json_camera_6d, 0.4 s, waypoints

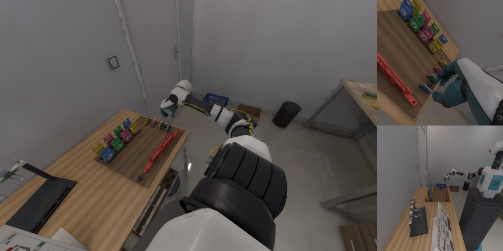R -120 -62 777, 6 61 79, -98 -14 17, 20, tips 15 29 125, 24 64 125, 6 64 126, -10 40 66, -21 39 59. Base. Head -56 46. Camera 732, 0 -69 -72
{"arm": {"position": [-0.120, -0.062, 0.777], "rotation": [-0.212, 0.783, -0.585, -0.976, -0.135, 0.172], "gripper": 0.020, "thumb": [0.015, 0.029, 0.125], "index": [0.024, 0.064, 0.125], "middle": [0.006, 0.064, 0.126], "ring": [-0.010, 0.040, 0.066], "little": [-0.021, 0.039, 0.059]}, "base": [0.000, 0.000, 0.000], "head": [-0.970, 0.802]}

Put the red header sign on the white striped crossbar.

{"arm": {"position": [-0.168, 0.096, 0.770], "rotation": [-0.486, 0.632, -0.603, -0.874, -0.375, 0.310], "gripper": 0.020, "thumb": [0.015, 0.029, 0.125], "index": [0.024, 0.065, 0.125], "middle": [0.006, 0.064, 0.126], "ring": [-0.010, 0.041, 0.066], "little": [-0.021, 0.039, 0.059]}, "base": [0.000, 0.000, 0.000], "head": [-0.968, 0.801]}
